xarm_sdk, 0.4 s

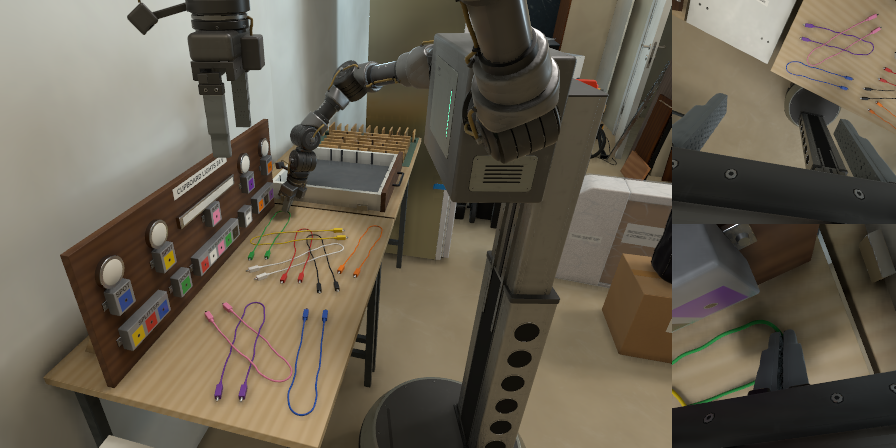R 549 -467 847, 34 -15 -93, -42 -91 0, 2. L 482 399 1400, 0 0 -100, 0 -100 0, 110. Base. Camera 339 948 1572, 2 -87 -49, -100 -2 0
right.set_servo_cartesian([549.5, -466.6, 846.9, -180.0, -21.9, -24.6])
right.set_gripper_position(16)
left.set_servo_cartesian([481.7, 399.3, 1399.8, 180.0, 0.1, 0.0])
left.set_gripper_position(850)
base.move(0.0, 0.0, 0.0)

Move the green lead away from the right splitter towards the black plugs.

right.set_servo_cartesian([522.8, -456.0, 907.9, -180.0, -24.5, -16.4])
right.set_gripper_position(0)
left.set_servo_cartesian([480.9, 399.3, 1400.2, 180.0, 0.0, 0.0])
base.move(0.1, 0.0, 0.0)
